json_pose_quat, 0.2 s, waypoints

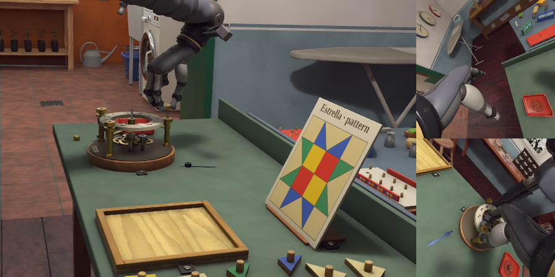R 527 -352 931, 0 1 -100, -100 5 0, 15, tips 15 32 124, 24 62 125, 5 62 125, -10 43 56, -22 42 51. L 631 -25 1109, 0 0 -100, -100 0 0, 96, tips 15 12 123, 21 -106 124, 4 -106 125, -13 -107 122, -28 -104 102. Base. Camera -137 -1465 1230, 55 79 -28, 83 -56 5
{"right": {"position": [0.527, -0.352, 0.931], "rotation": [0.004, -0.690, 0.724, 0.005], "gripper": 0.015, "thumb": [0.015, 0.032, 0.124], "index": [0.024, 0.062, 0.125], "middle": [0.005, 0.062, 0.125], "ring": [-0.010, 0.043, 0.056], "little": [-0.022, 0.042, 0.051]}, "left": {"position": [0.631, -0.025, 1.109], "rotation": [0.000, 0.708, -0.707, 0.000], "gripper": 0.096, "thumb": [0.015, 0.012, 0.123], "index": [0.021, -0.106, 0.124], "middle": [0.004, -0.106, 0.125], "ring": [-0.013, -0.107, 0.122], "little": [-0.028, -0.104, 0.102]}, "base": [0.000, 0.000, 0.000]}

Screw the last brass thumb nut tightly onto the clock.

{"right": {"position": [0.543, -0.331, 0.922], "rotation": [0.003, -0.751, 0.661, 0.006], "gripper": 0.000, "thumb": [0.016, 0.043, 0.120], "index": [0.023, 0.056, 0.123], "middle": [0.005, 0.055, 0.122], "ring": [-0.011, 0.042, 0.056]}, "left": {"position": [0.630, -0.025, 1.109]}, "base": [0.000, 0.000, 0.001]}
